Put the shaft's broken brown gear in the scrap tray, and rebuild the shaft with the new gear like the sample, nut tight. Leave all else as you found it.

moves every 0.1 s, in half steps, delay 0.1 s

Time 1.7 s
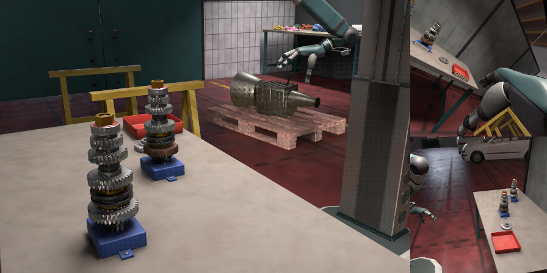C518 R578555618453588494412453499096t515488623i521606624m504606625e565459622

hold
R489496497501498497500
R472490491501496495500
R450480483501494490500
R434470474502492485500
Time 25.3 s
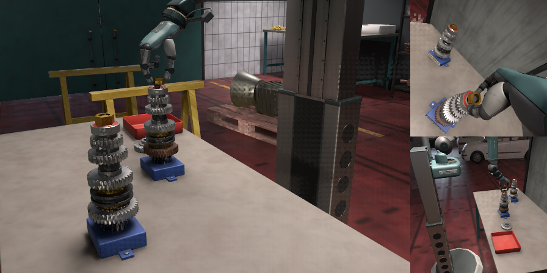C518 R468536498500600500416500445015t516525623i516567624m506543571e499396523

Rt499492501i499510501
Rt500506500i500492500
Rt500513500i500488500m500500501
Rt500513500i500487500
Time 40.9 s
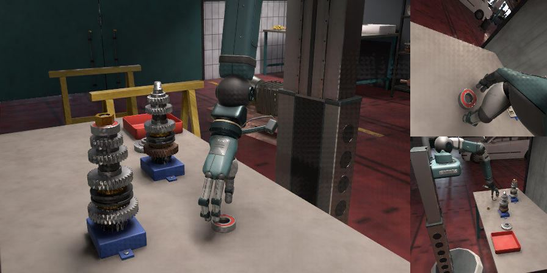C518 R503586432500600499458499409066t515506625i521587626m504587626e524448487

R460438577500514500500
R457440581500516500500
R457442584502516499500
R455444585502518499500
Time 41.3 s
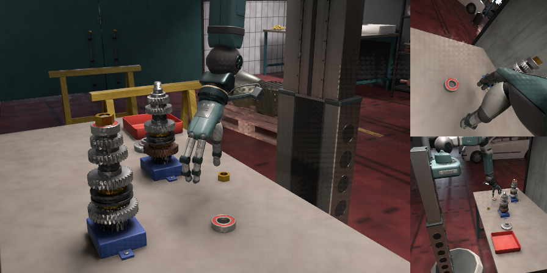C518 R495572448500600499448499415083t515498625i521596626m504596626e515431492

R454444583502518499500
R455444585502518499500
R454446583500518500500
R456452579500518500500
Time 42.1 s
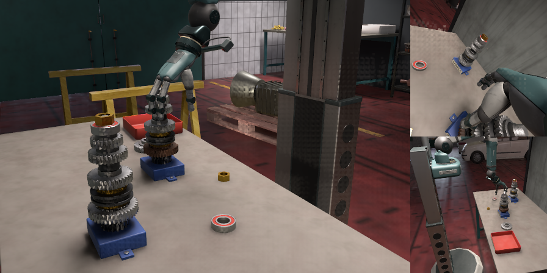C518 R478551481500600500427500432083t515497625i521596626m504596626e502410509

R468500552502514499500
R466508548501512502500
R468516547501512502500
R472518542500512500500
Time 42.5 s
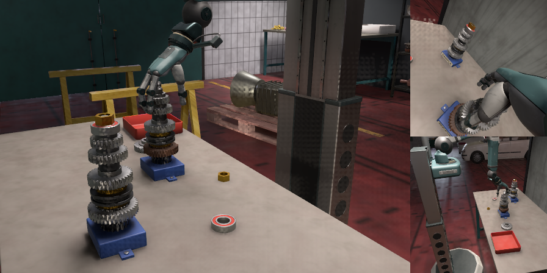C518 R472552491500600500421500439083t515497625i521596626m504596626e496412516

R477514535500510500500
R486508520500506500500
hold
hold
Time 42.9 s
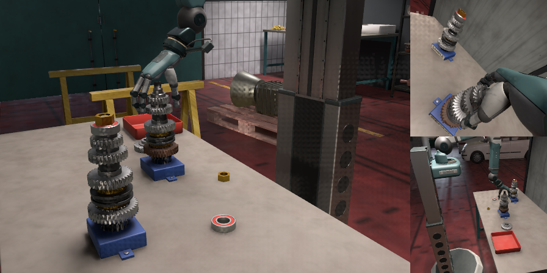C518 R468554497500600500417500444083t515497625i521596626m504596626e493414518

Rt500504500i500495500m500495500
Rt500511500i500489500m500489500
Ri500489500m500489500
Rt500509500i500489500m500488500
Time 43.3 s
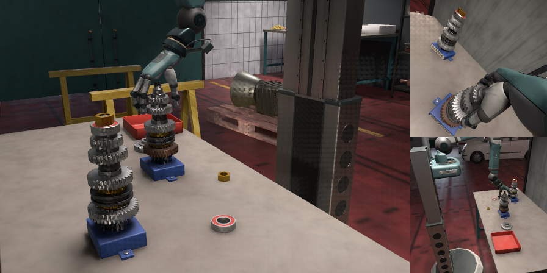C518 R468554497500600500417500444069t515504625i521588626m504589626e493414518

Rt500497500i500489500m500488500
Rt501506500i500497500m500498499
R501500502t502524498i499489499m501496498
Rt503541493i499481497m501492497
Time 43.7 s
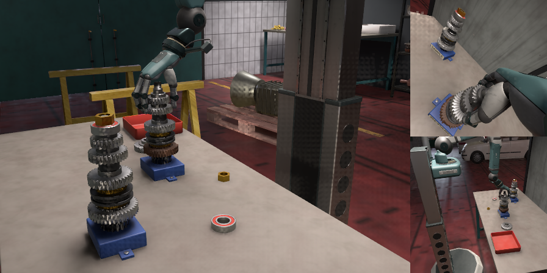C518 R467554497500600500417500444063t515505625i522583626m504583626e493414519

Rt503542491i499476495m501488497
Rt503542490i499473494m500484497
Ri499472494
hold
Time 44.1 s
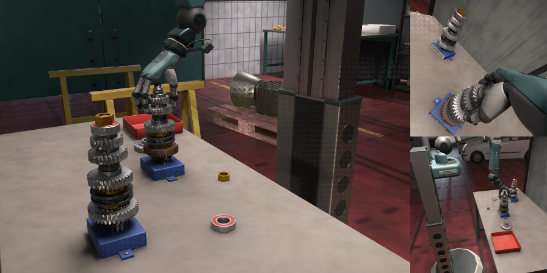C518 R468554497500600500417500444060t515509625i522583625m504584625e493414518

Ri499473495
R500496500
R500486500
R500470500
R500446500
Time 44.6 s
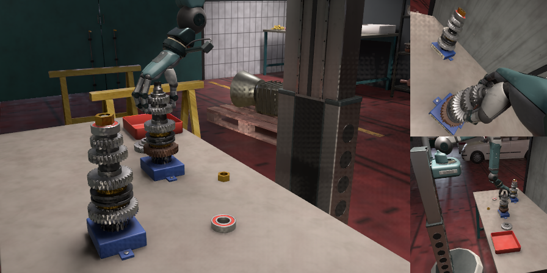C518 R468553497500600500417500444060t515509625i522583625m503584625e494411519

R500424500
R500416500
R500422500
R500438500
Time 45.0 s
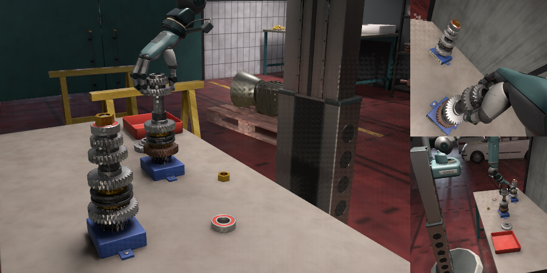C518 R468538497500600500417500444060t515509625i522583625m503584625e499396523

R500448500
R503444493500498500500
R510436482500494500500
R526452457500488500500
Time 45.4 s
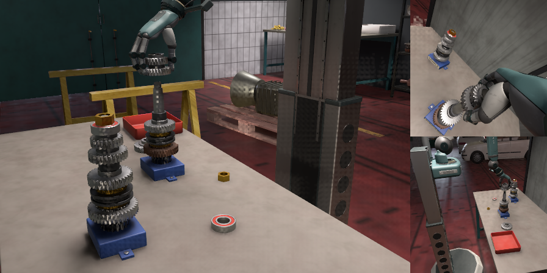C518 R468527496500600500418500443060t515509625i522583625m503584625e506386526

R541480432500480500500
R546514417500478500500
R544540418500478500500
R540564430500482500500
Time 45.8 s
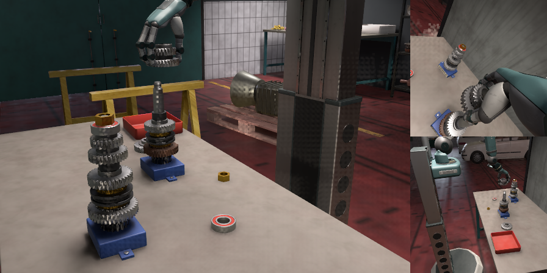C518 R476526481500600500426500432060t515509625i522583625m503584625e511389516

R536580444500484500500
R531588454500488500500
R525594460498490501500
R521596464498492501500
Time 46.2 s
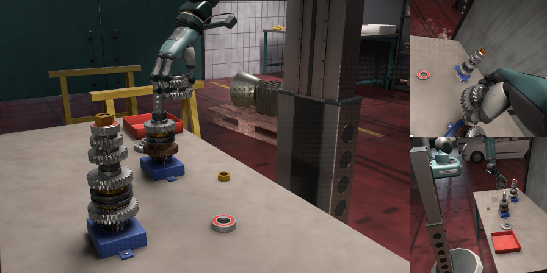C518 R483544469500600501435501424060t515509625i522583625m503584625e509407504

R521596469500492500500
R521592469498492501500
R519588473498494501500
R515582477500496500500
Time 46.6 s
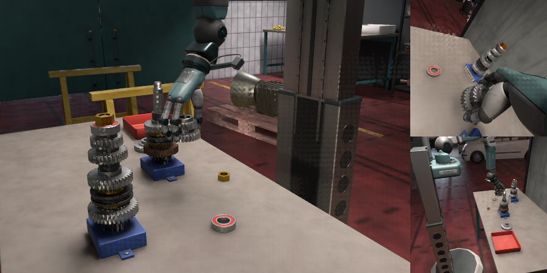C518 R487566462500600500440500420060t515509625i522583625m503584625e509429496

R510574482500496500500
R510570485498496501500
R508568490
R504560495
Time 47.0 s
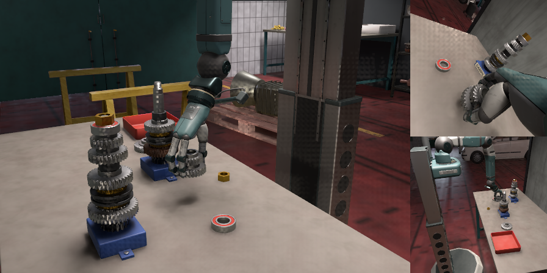C518 R490584458500600500442500419060t515509625i522583625m503584625e511446494

R502548499
R500534500
R501526502t502532494i498479497m501488498
R501512502t501511500i499493500m500496500
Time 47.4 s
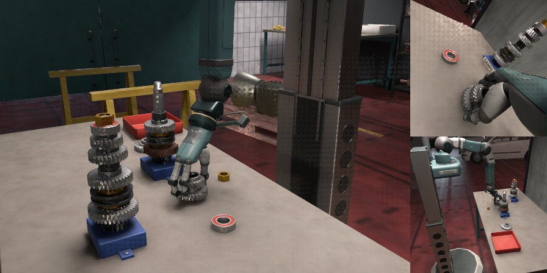C518 R490595457500600500442500419060t515509625i522583625m503584625e512456495

Rt500499500i500501500m500501500
R498498501t500497500i501503500m500503500
Rt500496500i501505500m500505500
R501498502t500487499i500515500m500514500
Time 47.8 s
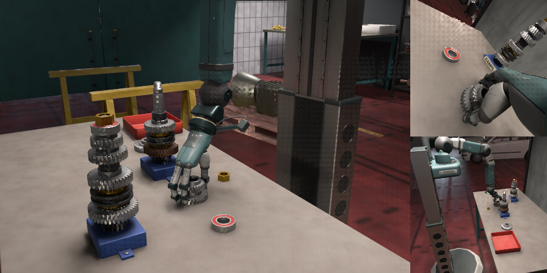C518 R490596457500600500442500419066t515505625i522586626m503586625e512456495

Rt500489499i499510500m501510500
Rt500494499
Rt500501500
R500496500
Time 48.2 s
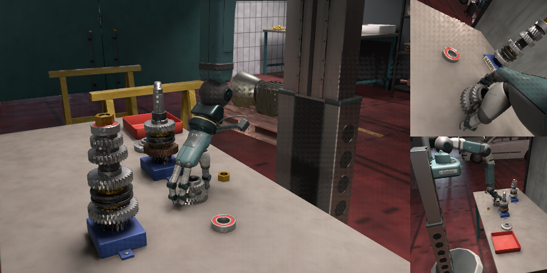C518 R490595458500600500442500419086t515495624i521597626m504597626e512456495

R500478500
R500456504
R508436521
R516424542500504500500t500495500i500505500m500506500
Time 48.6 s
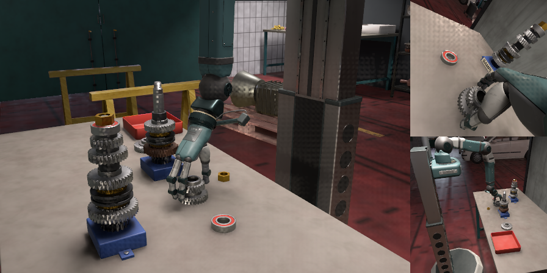C518 R490589458500600500442500419085t515497624i521597626m504597626e511447494

R521430567498512497500i500506500
R526442582495520491500
R528454590493526488500
R528460595491530489500
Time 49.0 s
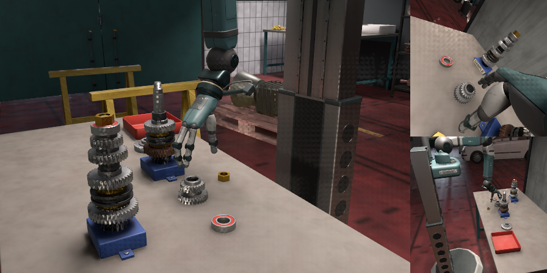C518 R495574473503600496434499425095t515492624i521602626m504602626e507433497

R528464595488532488500
R527466593488534488500
R520468588488534491500
R512470586489534493500
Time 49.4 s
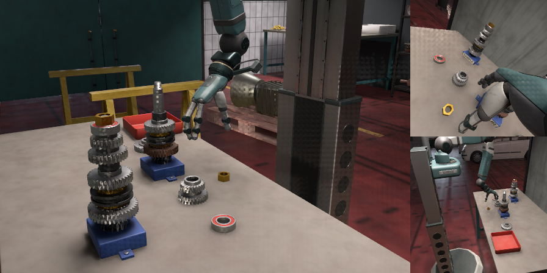C518 R502566493509599486417500444095t515492624i521601626m504602626e501430503

R500476579490534494500
R488480570490534494500
R473484560491536496500
R458490551491534496500
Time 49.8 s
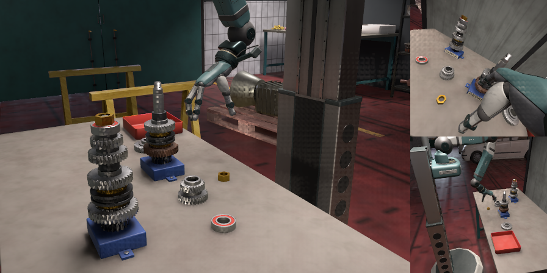C518 R501561508508597476406500467095t515492624i521601626m504602626e492430513

R444496535491532496500
R438500525490530499500
R444504515491524501500
R453506507493516500500
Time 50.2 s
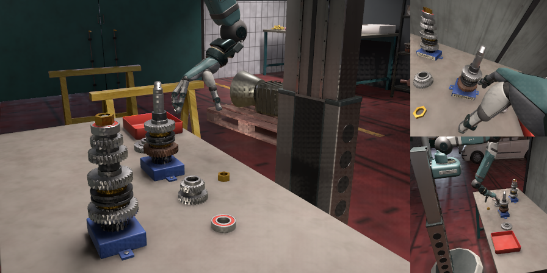C518 R489560515503594467401500490095t515492624i521601626m504602626e486430523

R451506504495516499500
R444508500493516500500
R436510494491516501500
R434512483491512501500
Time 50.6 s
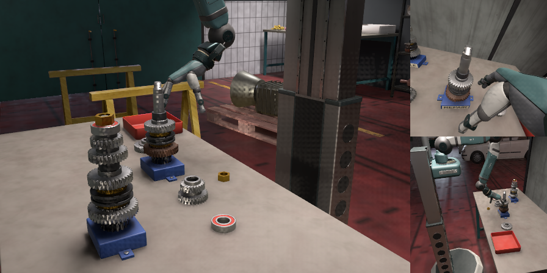C518 R477562514499592461400500502095t515492624i521601626m504602626e484430527

R447512473
R464512463498496501500
R481512453498492501500
R495512449500488500500
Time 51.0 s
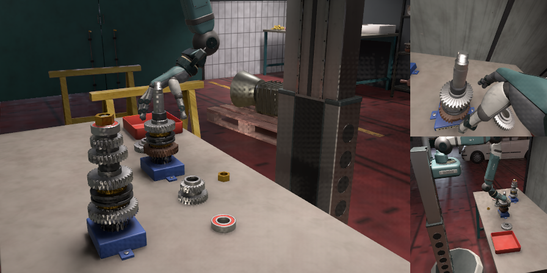C518 R467564507499591458400500504095t515492624i521601626m504602626e485431524

R502510452500488500500
R503508461500490500500
R503504477
R500500493
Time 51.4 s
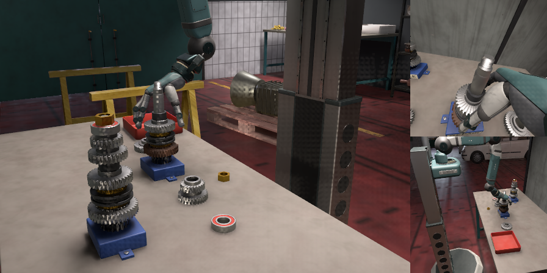C518 R467566498502591459400500496095t515492624i521601626m504602626e488432520

hold
R500500500t500507501i500498500m500495500
Rt500513501i500491500m500489500
Rt500512500m500489500
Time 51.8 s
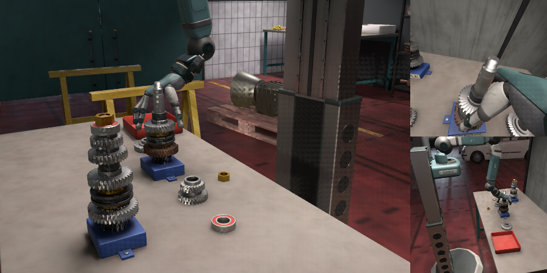C518 R467567498502591458400500496084t515498625i521597627m504597626e488432520

Rt500509500i500494499m500489500
Rt500495500i500493499m500488500
Rt501506500i500499500m500498499
Rt501525499i500490501m500494499
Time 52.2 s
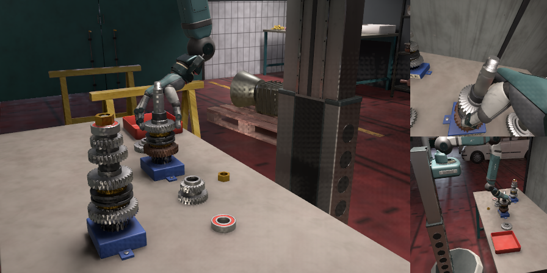C518 R467567498502591458400500496076t515499625i521590626m504589626e488432520

Rt502543495i499482500m500491498
Rt502543493i499477499m501487498
Rt503542493i499474498m501484498
Rm501483498
hold
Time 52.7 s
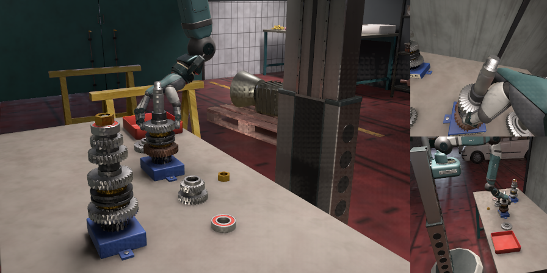C518 R468567498502591458400500496072t515504625i521590626m504591625e488432519

hold
R497486499
R497468499
R500446500
R500426500
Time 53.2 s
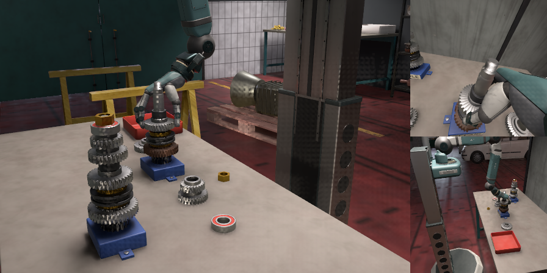C518 R468563498502591459400501496072t514504625i521590626m503591625e488427520

R498400501
R498388501
R501398502
R503414501
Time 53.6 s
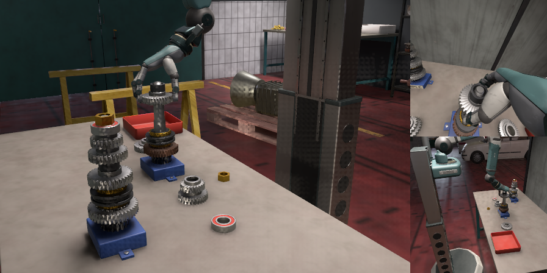C518 R467543498502591458400500496072t514504625i521590626m503591625e493406523

R502434499
R500448500
R495444503
R486436511500504500500
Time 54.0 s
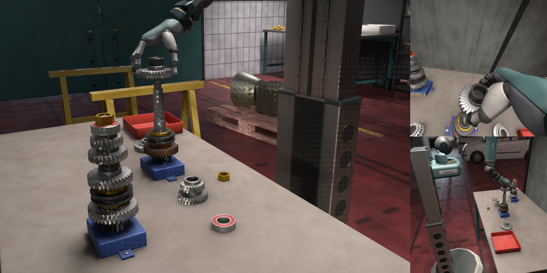C518 R467530498502591459400500496072t514504625i521590626m503591625e499393527

R461452532498512501500t505542492m501484498
R437478551498518501500
R424506559500520500500
R421526563500520500500
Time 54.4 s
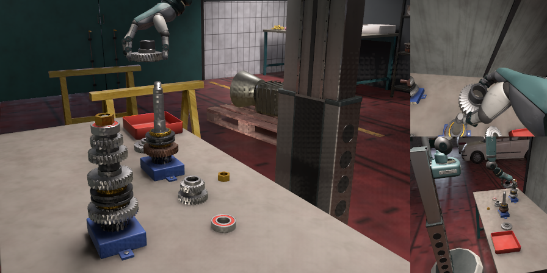C518 R457523505497591458400500506072t514504625i521590626m503591625e497390535

R427544562500520500500
R434558558500518500500
R438570553501514502500
R444578550501512502500
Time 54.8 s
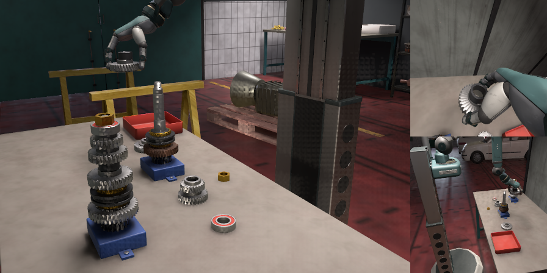C518 R441534517492591459402501520072t515504625i521590626m503591625e487403541

R447580548501512502500
R449580547500512500500
R449580547500512500500
R449582544499510503500
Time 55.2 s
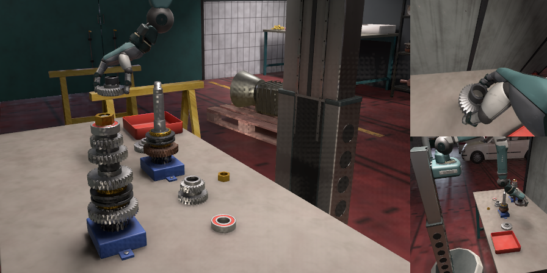C518 R429553526489591460404501529072t515504625i521590626m503591625e479422547

R453580542501510502500
R456576540501508502500
R463570536501508502500
R471568529
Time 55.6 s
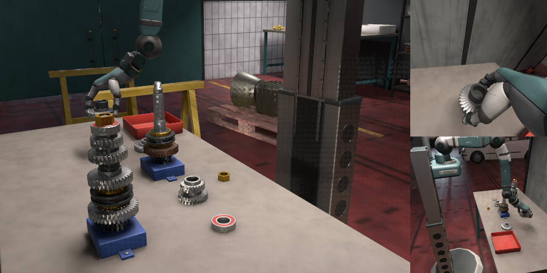C518 R419571535486591461406500535072t515504625i521590626m503591625e476441552

R477568523501504502500
R483568519499504503500
R491560512
R497550507
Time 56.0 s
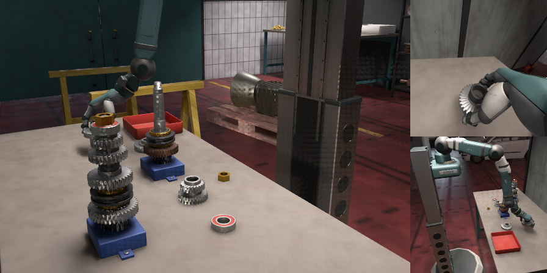C518 R414587539484591461408500538072t515504625i521590626m503591625e478459554

R500536504500500500500
R501528502t503532497i499480500m501488499
Rt501511500i499493500m500496500
Rt500499500i500501500m500502501
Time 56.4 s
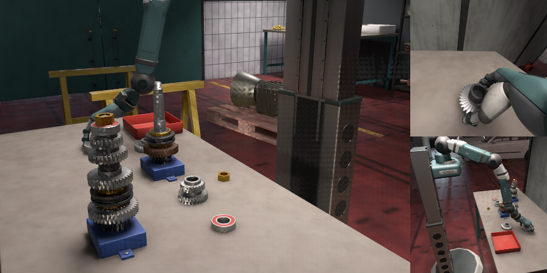C518 R413595539484591462408500538072t515503625i521590626m504591625e480466555

R502500499t500498500i500504500m499504500
Rt500496500i500505500m499506500
R503500498t501488499i500513499m500514500
Ri500508499m500514500
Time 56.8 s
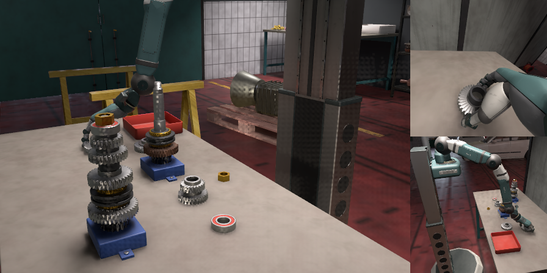C518 R414595539484591462408500538081t514499625i521595626m503595625e479466555

Rt501494500m501512500
R499500498
R500496500m501500500
R504478502t500501500m500495500
